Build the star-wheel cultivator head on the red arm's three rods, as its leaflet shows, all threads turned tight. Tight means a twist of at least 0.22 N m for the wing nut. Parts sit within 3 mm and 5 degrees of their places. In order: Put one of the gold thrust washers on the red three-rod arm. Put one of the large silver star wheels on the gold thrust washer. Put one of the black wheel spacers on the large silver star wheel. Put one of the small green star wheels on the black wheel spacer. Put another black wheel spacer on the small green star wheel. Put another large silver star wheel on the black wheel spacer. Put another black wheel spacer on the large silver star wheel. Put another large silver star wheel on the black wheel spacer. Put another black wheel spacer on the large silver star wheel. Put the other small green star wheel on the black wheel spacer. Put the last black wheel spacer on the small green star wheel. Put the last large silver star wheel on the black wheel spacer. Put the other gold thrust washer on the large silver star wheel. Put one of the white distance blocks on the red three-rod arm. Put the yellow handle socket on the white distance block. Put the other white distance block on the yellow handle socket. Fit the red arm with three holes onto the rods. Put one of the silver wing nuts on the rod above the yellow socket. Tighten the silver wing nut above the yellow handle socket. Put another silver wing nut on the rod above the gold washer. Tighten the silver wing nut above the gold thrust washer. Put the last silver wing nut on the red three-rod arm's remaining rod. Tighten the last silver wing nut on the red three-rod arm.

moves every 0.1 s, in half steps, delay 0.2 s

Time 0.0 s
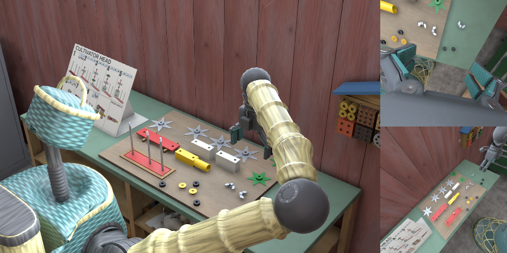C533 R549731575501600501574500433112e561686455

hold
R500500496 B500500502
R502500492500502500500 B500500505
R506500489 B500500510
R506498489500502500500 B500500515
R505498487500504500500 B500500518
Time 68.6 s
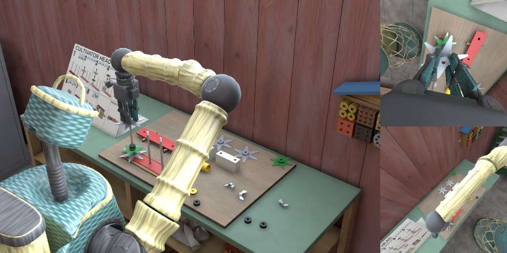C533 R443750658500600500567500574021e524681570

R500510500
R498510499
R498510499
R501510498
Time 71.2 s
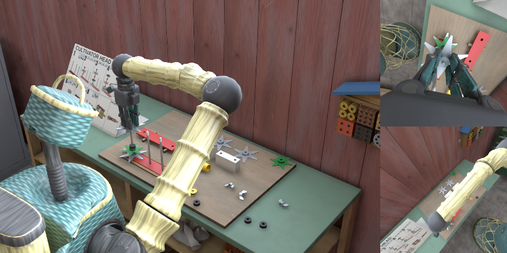C533 R443756658500600500567500574021e525682571

R500542500
R499556502e504520514
R498558499e505522516
R496558498e506522514
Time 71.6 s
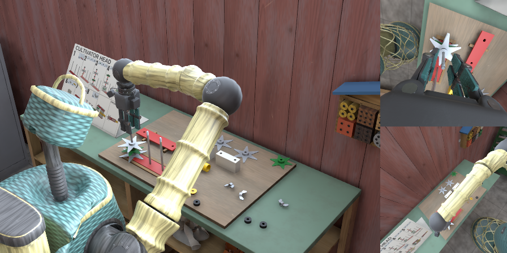C533 R443763658500600500567500574031e525685573

R498552499500500500490e504520514
R500542500e503516511
R500528500500500500507e502510505
R500512500e501504503
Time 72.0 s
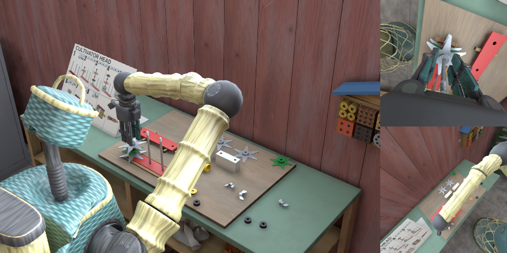C533 R443775658500600499567500574022e526689576

Re502504501
R502506501
hold
hold
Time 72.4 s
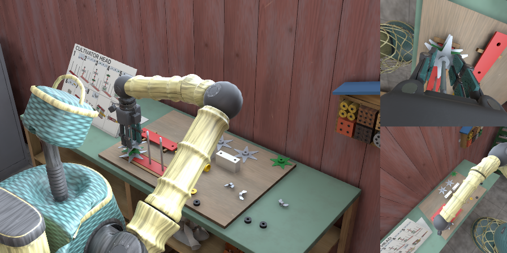C533 R443777658500600500567500574038e526690576

hold
hold
R500470500
R500436500e498476483
R502404496e498466474
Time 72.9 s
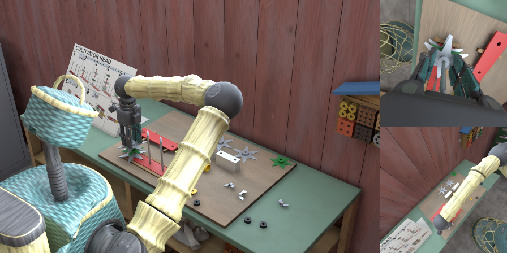C533 R443776658500600499567501574038e526689575

R508392489e501460464
R530398464e521460443
R552418435e545466424
R568434418500500500500e561474410
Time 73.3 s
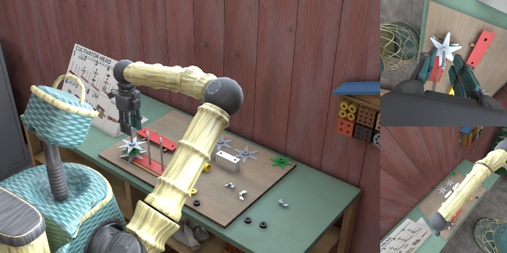C533 R444755656500600500567500574038e527681567

R573450414e566484406
R573478410e570496406
R576504407e573508405
R578530408e573520410
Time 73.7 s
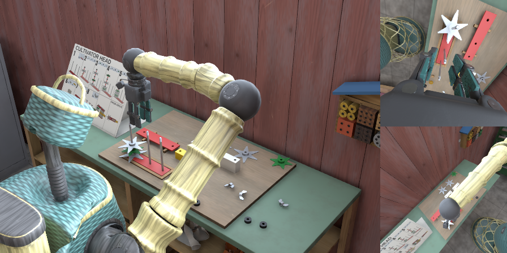C533 R459742639500600501567500574038e541677546

R575548409e571530413
R572556411e568534414
R571556413e563538411
R572556411e560544407
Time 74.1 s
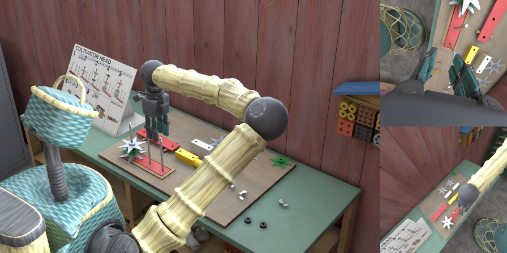C533 R475749619500600501567500574038e557682526

R572556411e558548404
R571556413e552552401
R569558417e548556401
R560562425e541558413
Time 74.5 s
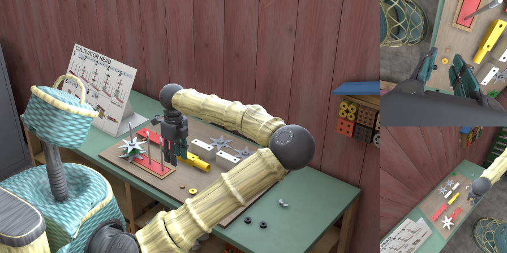C533 R491761600500600501567500574038e570693505

R548568439e532554431
R528570465e522542467
R508562489e514528499
R500538500
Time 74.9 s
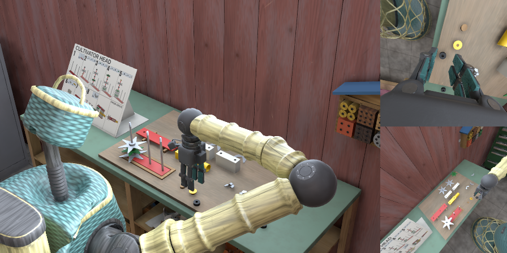C533 R504775585500600500567500574038e577705490

hold
hold
R500500500
hold
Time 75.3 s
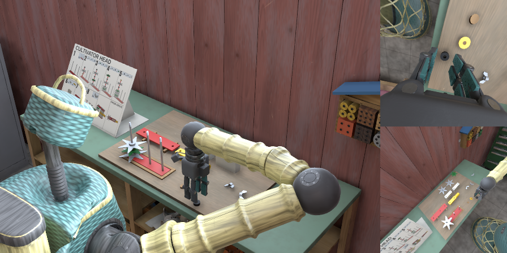C533 R504782584500600500567500574038e578706491

hold
hold
R501518503
R503536506
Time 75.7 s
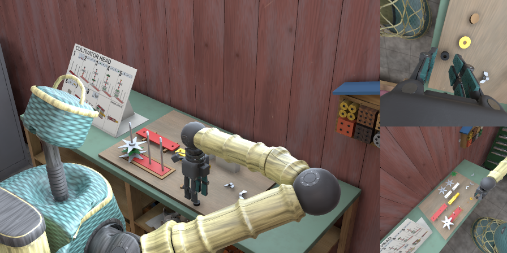C533 R504782584500600500567500574038e578706491

R502540505
R501534503
R500518500
hold
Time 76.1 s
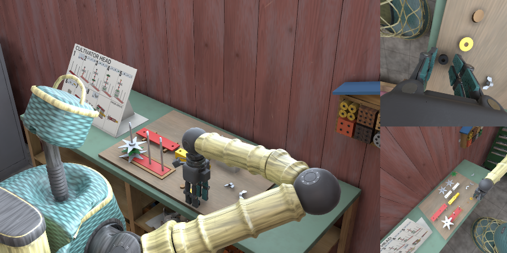C533 R505790585500600500567500574038e579708494

R498500499
R498500499500500500475
hold
hold
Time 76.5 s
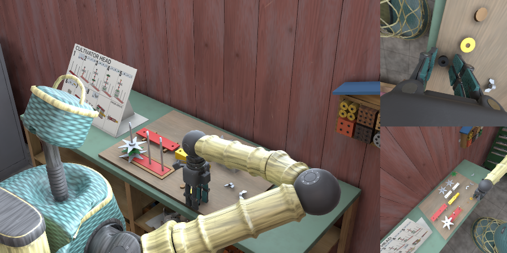C533 R505790585500600500567500574038e579709494

hold
hold
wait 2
R499500502500500500490
hold
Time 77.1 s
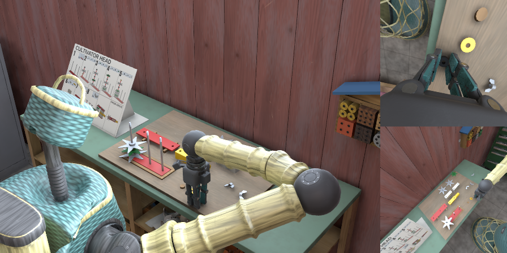C533 R505790585500600500567500574020e579709494

hold
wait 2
R497472501e499494493
R495440504e493482492
R483416520e481460510
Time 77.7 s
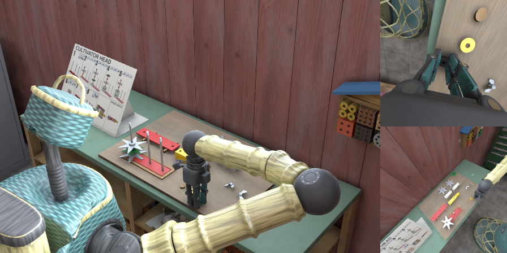C533 R505790585500600500567500574020e579708493

R467406541e471444537
R449414561e464438564
R438428571e458440584
R433436575e452444590
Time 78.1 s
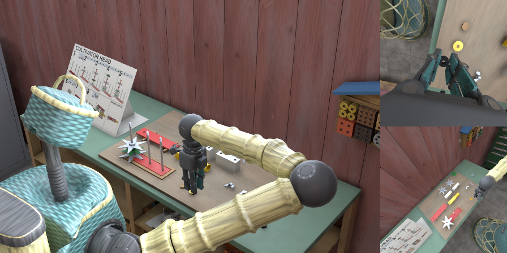C533 R500771591500600500567500574020e573698500

R433436580e450448587
R433436580e446454585
R433438580e444458584
R429450582e441464586
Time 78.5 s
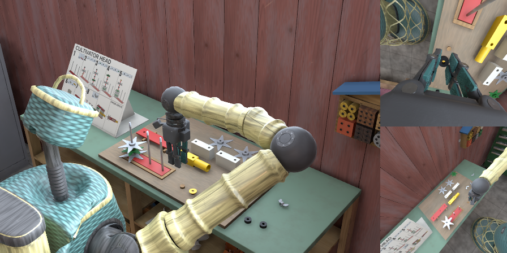C533 R485757608500600499567500574020e562686520

R427462586e437470589
R424480589e434480594
R423492590e433488596
R422500592e429494596
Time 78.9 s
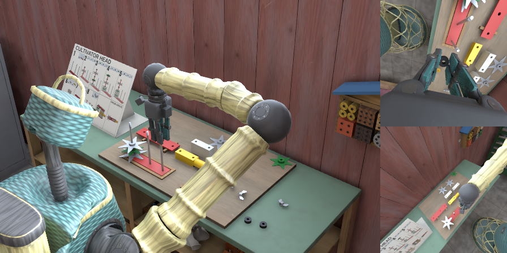C533 R470746626500600499567501574020e548679540

R422504592e426498592
R425506590e427504586
R432508582e432508577
R450518560e451512558
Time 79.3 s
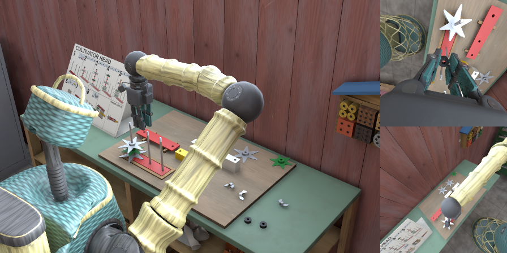C533 R453746646500600499567501574020e531678561

R469526538e471512537
R489518517e489508517
R500506504e498502504
Re503500499
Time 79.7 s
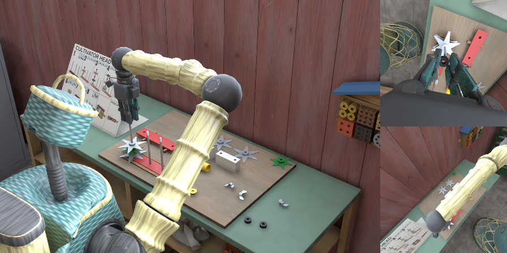C533 R443750658500600499567501574020e524681570

hold
R500502500
R500506500
R500510500
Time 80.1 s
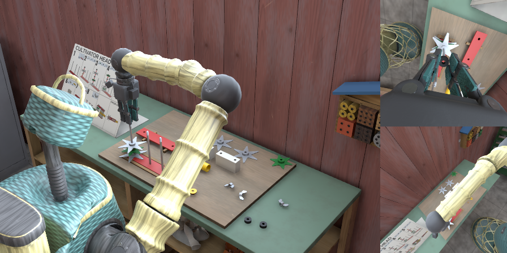C533 R443750658500600500567500574020e524681570

R499510502
R498510499
R498510499
R500512500
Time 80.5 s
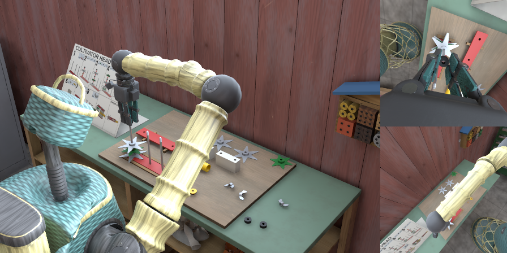C533 R443752658500600500567500574020e524681570

R500512500
R498510499
R498510499
R500510500
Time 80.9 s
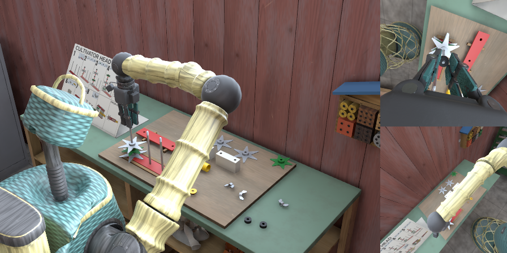C533 R443755658500600500567500574020e524682571

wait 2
R499506502
R497504501
Re503506504
R498504499
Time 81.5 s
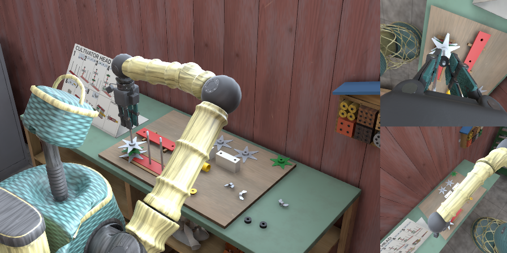C533 R443755658500600500567500574020e524682571

hold
R501504498
hold
R502504501
hold
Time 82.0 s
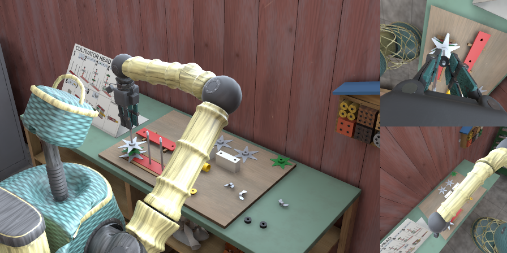C533 R443755658500600500567500574020e525682571

R501504503
hold
R499504502
R497502501
R498500499
hold
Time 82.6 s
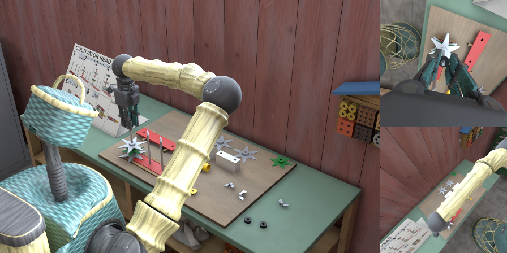C533 R443756658500600500567500574020e524682571

hold
R500526500
R500552500e505520512
R500568500e507526517
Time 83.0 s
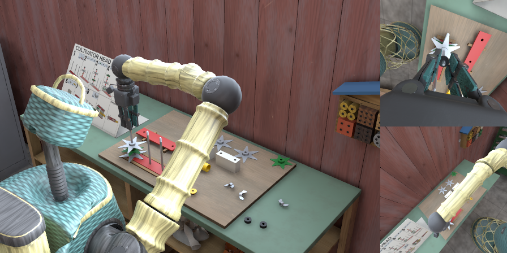C533 R443756658500600500567500574020e524683572

R498568499e507526517
R498554499e503520515
R498536499500500500515e502514510
R498518499e502506505
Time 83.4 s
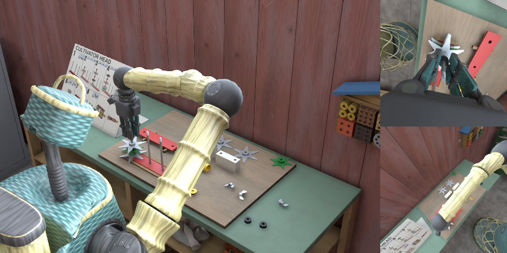C533 R443771658500600500567500574020e526688575

Re502502501
hold
hold
hold
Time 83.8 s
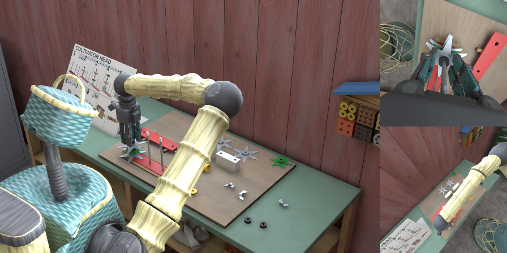C533 R442774658500600500567500574035e526689576

R500468500
R500434500e496476482
R500402500e494468477
R504388502e492464473
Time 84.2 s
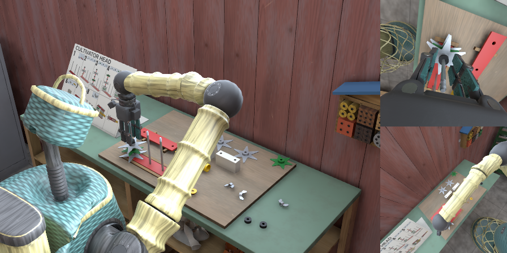C533 R443767658500600500567500574035e525686574

R528390508e501468469
R559412513e517482468
R592460519500500500500e540504471
R614504524500500500503e553524476
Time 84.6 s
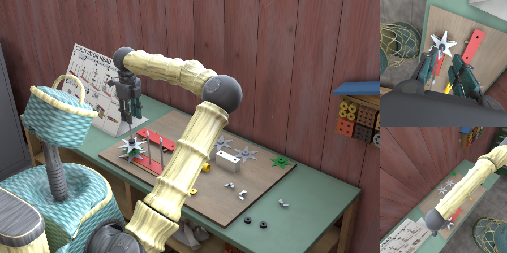C533 R449745659500600500567500574035e526680567

R620534525e558536481
R618544524e554540483
R614552524e550542486
R610558522e548542487
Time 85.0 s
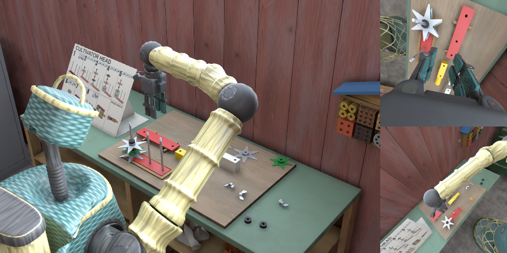C533 R474749665499600500567501574038e538687563

R609560521e544544489
R608558523501500498503e541544490
R609560524e539544491
R608560523e535544494
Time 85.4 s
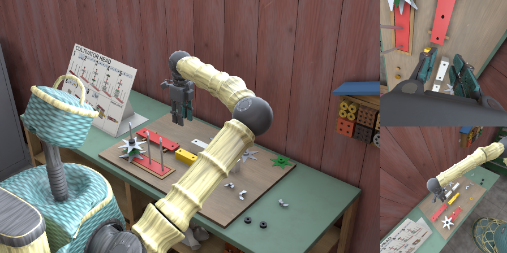C533 R498762670499600500567501574040e548697560

R609560521e532546494
R602558520e527544496
R581554518e521538500
R554544513e515530501
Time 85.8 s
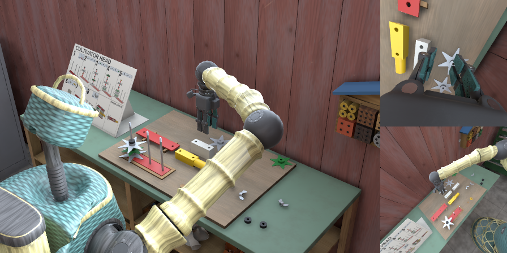C533 R522775674500600500567501574041e555707559

R526524507
R508506502
hold
hold
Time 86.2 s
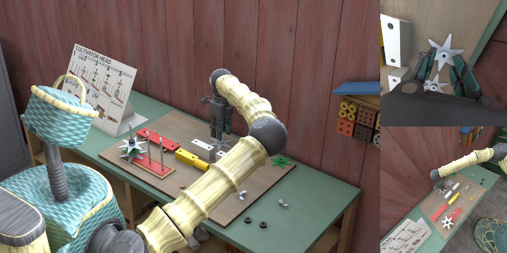C533 R530781676500600500567500574041e557711560

hold
R497518501
R496536503
R496542503
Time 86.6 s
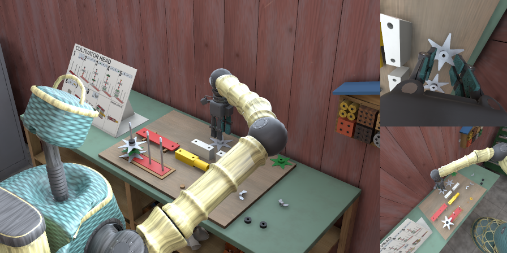C533 R530782676500600500567500574041e557711560

R497534501
R498518499
hold
hold
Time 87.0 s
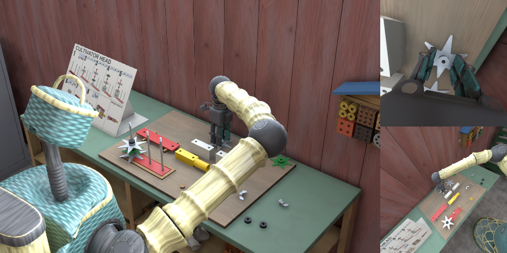C533 R530790676500600500567500574041e558714561

R500500500500500500474
hold
hold
hold
hold
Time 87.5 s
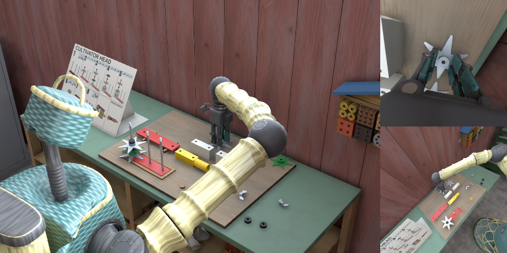C533 R530790676500600500567500574021e558714561

hold
R498500499500500500492
hold
hold
hold
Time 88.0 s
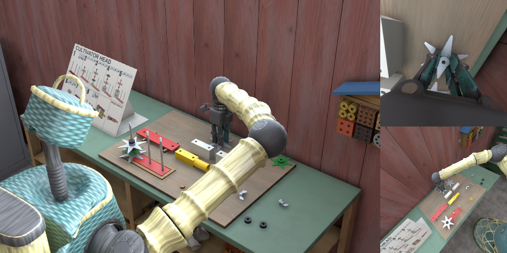C533 R530790676500600500567500574021e558714561

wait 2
R496470500e499494497
R489438499e495478493
R465414493e485460494
R437410487e478450495
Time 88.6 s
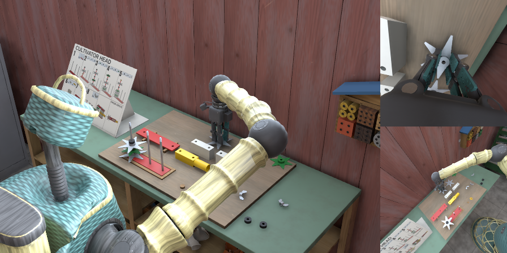C533 R529783676500600500567500574021e557712560

R410420482e472448497
R396434479e470452502
R392444477e468456506
R391446476e465458506
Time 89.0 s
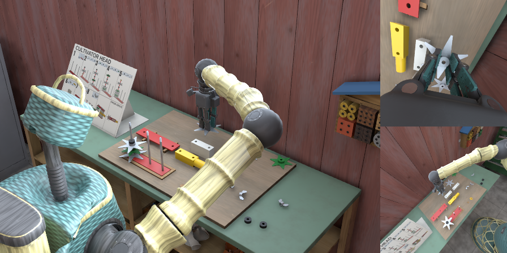C533 R511766673500600500567499574021e552701560

R391446476e461458509
R391446476e459458510
R388446477e457458513
R388452477e454462514
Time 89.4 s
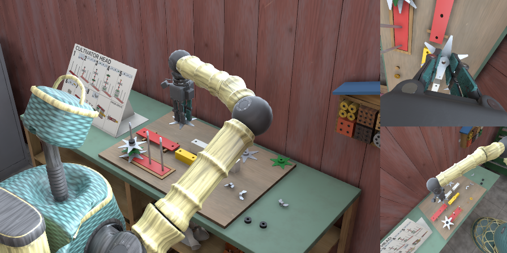C533 R487755667500600500567500574021e543691561

R383462477e450464517
R382476476e449470520
R384488475e449474523
R392500477e451480524
